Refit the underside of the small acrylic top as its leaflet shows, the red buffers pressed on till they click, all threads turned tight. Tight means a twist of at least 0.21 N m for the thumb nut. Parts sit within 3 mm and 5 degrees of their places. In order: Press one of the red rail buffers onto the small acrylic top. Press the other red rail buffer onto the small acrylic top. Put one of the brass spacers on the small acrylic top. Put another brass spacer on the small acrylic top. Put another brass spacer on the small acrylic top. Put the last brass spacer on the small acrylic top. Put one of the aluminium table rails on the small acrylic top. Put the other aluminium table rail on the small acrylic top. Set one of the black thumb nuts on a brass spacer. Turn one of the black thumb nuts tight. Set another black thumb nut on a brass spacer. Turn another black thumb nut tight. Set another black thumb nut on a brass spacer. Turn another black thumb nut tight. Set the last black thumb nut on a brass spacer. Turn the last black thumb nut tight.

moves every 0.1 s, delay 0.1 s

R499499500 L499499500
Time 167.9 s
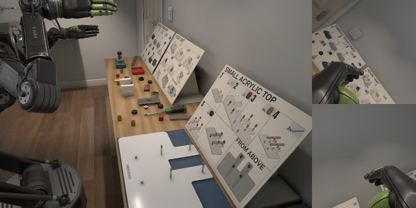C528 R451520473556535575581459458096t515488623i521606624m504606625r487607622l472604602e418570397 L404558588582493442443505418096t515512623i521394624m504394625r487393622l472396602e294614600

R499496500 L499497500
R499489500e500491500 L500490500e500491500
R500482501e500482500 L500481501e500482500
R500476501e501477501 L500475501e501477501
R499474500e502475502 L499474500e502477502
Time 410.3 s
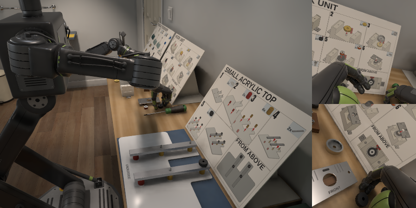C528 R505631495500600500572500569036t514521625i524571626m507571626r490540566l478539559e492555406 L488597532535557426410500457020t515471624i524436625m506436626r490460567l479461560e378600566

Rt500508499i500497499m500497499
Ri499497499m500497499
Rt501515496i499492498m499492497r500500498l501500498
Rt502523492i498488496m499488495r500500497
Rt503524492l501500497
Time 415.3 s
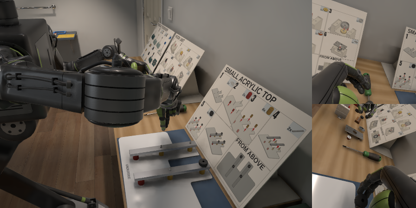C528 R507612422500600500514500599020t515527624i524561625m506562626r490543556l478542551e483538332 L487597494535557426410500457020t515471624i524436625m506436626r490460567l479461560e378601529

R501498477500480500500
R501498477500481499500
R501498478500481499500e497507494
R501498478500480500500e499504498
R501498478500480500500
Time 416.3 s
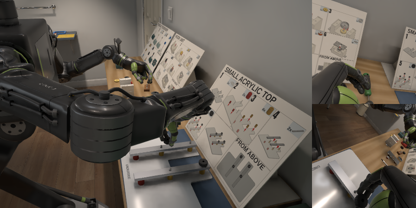C528 R509610398500600500444499583020t515527624i524561625m506562626r490543556l478542551e479547324 L487597494535558426410500457020t515471624i524436625m506436626r490460567l479461560e378601529

R501499478500481500500
R501499477499481499500e503497504
R501500477499481499500e503495504
R501501476500481500500
R501507478500484500500
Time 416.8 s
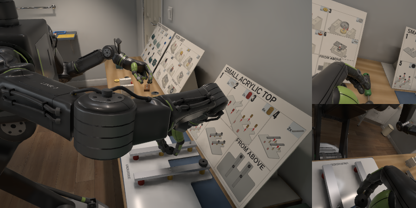C528 R510611385500600501418500557020t515527624i524561625m506562626r490543556l478542551e480546325 L487597494535558426410500457020t515471624i524436625m506436626r490460567l479461560e378601529

R501510481499489500500
R500508489499495500500
hold
hold
hold
hold
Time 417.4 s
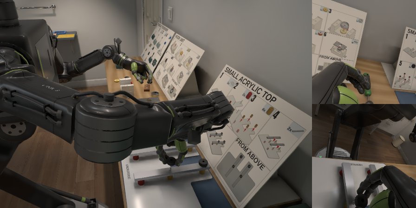C528 R510614379500600500411500545020t515527624i524561625m506562626r490543556l478542551e480548325 L487597494535558426410500457020t515471624i524436625m506436626r490460567l479461560e378601529

Rt502511497i498494498
R499499501
hold
Rt501514497i499493498m500493497
Rt501516497i499492498
Rt501516496m500492496
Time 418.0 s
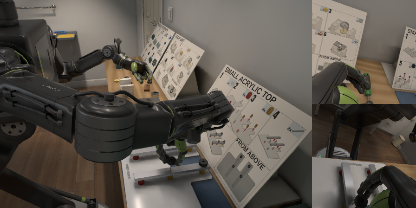C528 R510614379500600500411500545020t515526624i523561625m506562625r490543556l478542551e480548326 L487597494535558426410500457020t515471624i524436625m506436626r490460567l479461560e378601529

Rt501515496m500493497e501496501 Le498495498
R498502499t501513497i499493498
R498506498t500511497i499494498m500495498
R497509497t500510498i499495498m500496498
R498507498t500509498
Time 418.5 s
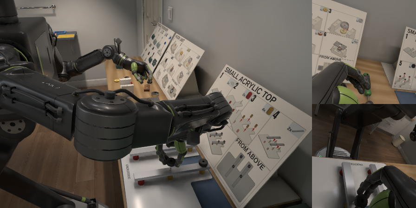C528 R510616379500600500411500545020t515526625i524561625m506562625r490543556l478542551e480548326 L487597494535558426410500457020t515471624i524436625m506436626r490460567l479461560e378600529

R498506500
R499505502t501511497
R499504502t501513497i499494498m500495498
R499504500t501514497m500494498
Rt501515497i499493498m500493498
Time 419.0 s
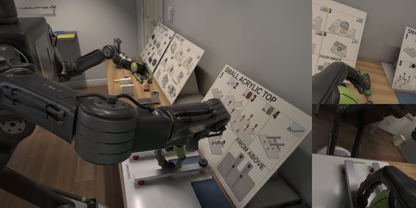C528 R509619379500600500411500545021t515526625i524561625m506562625r490543556l478542551e480549326 L487597494535558426410500457020t515471624i524436625m506436626r490460567l479461560e378600529

R499500499t502516496
Rt502515496m500493497
Rt502513497
R499500499500503500500t501511497i499494498m500494497 L499500497
R499499499500522500500i499495499m500495498 L496504484501501500500
R499499499500542500500e479497470 L494508468
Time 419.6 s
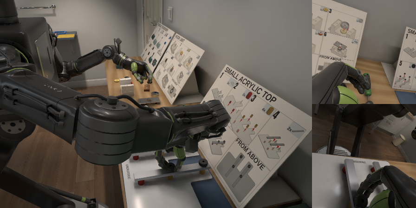C528 R509620379500600500412500547020t514526625i524561625m507562625r490543556l478542551e480550326 L487597493535558426410500457020t515471624i524436625m506436626r490460567l479461560e378600528

R499499498500552500500t502513497i499495498 L492511455502503501500
R500499498500554500500t504513497i499494498m499493497 L491513449503504501500
R500499499500553500500e470493469 L491514448503504501500
R500499499501550500500t505513497i498493498m499491497 L492513450503504502500
R500499498501544499500i498492498e478489481 L493511457503504501500
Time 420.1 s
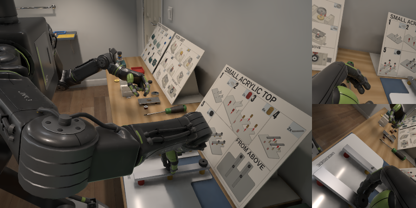C528 R509620380500600499482501598020t513527624i524562625m506563625r490543556l478542551e466548309 L483604470530561427407500462020t515471624i524436625m506436626r490460567l479461560e380609518

R500499498500536499500i498491497 L494508466502503500500
R499499498500531500500t503512497m500490496 L494508471502503501500
R499499499500529500500t502510497i499491497m500491496 L495508471502503501500
R499499499500529500500t502510498e492503494 L495507471502503501500e503506489
R499499498500529500500m500492497 L494507471502503501500e503508480
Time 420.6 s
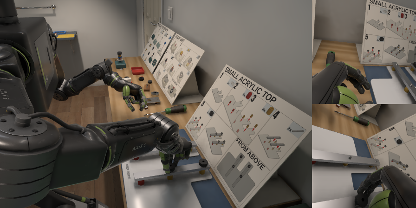C528 R510620380499600499548501588020t515528624i524562625m506563626r490543556l478542551e458544302 L480610451524565428405500468020t515471624i524436625m506436626r490460567l479461560e383615506

R499499498500529500500t502512497i498491497 L494507472502503500500e502510475
R498499498500532500500 L494509469502503500500e502510476
R499499499500537500500 L493510464502503501500e503508475
R499499499500540500500t501510498 L493511461502503501500e502507473
R499499499500546500500 L492515457503503501500e504505477
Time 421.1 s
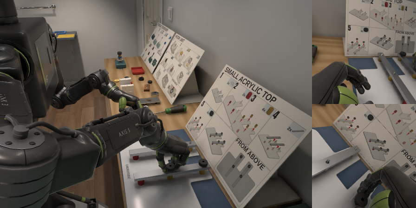C528 R510620380499600500589501546020t516528624i524563625m507563626r490543556l478542551e458547302 L478615433519568429404500473020t515471624i524436625m506436626r490460567l479461560e385620494

R499500500499551500500 L492519456503504500500e509503488
R499500500499554501500 L494524469502503500500e504501497
R499500500500554501500t500510498i498492498 L496527487e495500501
R498500500499554501500m499494498 L497518497
R497500500499554501500i499494498m499495498 L498508500
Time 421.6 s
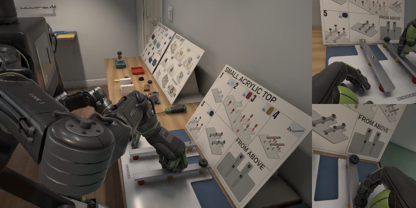C528 R510620379500600502590501456020t516526625i524561625m507562625r490543556l478542551e473553317 L475626415516571431402500478019t515471624i524436625m506436625r490460567l479461560e387621488

R497500500499554502500t501510497e522506536
R497500500500551502500t500508498i499495498m500496498e521488534 Lm499499501
R498500501499533501500
R498499501499512501500t500511497i499494498m500495498r499500501 Lm499498502
Rt501515496i499492498m500493498 Lm499497502
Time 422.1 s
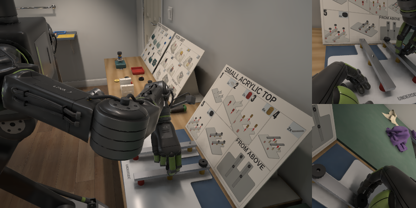C528 R510620379500600500522500402021t515526625i524562625m506562625r490543556l478542551e484554334 L475627415517570431402502478019t515471624i524436625m507437624r490460567l479461560e386621488

Rt501517495i498491497m500492497 Lm499497503
Rt500514497i498492498m500494498
Rt500505499i499497499m500498499 Lm499497503
Rt500499500i500501500m500501500 Lm499496503
Rt500497500i500503500m500503500
Rt500495500i500505500m500505500
Rt499495500i500507500m499507500r501498503l500499501 Lm499496503
Rt499499500i500507500r500499504l501498505 Lm499496503
